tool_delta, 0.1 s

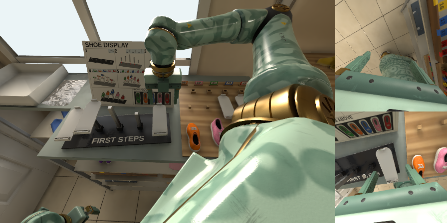R -15 323 334, -1 100 0, 100 1 3, 76. L -322 638 -23, 0 100 0, 65 0 76, 110. Base. Head -50 49. Camera 1298, 0 76 65, 100 0 0

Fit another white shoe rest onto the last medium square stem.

R506555511499500501500 L500500500500500500500 B500500500
